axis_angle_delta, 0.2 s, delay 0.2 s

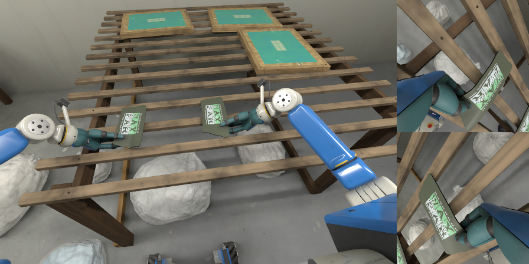R 562 -163 28, 4 98 -20, 23 -20 -95, 0, tips 15 39 124, 21 53 125, 4 52 124. L 554 194 29, 9 -98 -20, -21 -22 95, 0, tips 15 -39 124, 21 -51 126, 4 -53 125. Base. Head -8 50. Camera 129 -10 532, 63 -9 -77, -14 -99 0

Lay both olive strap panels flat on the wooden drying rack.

right position: -0.9 0.0 -1.5; rotation: -0.05 1.00 -0.01 10.5; thumb: 0.0 1.0 -0.4; index: -0.1 -0.6 -0.2; middle: 0.0 -0.4 -0.2
left position: -0.7 0.0 -1.5; rotation: -0.04 1.00 -0.01 10.3; thumb: 0.2 -1.3 -0.4; index: -0.1 1.0 -0.4; middle: 0.0 0.3 -0.1
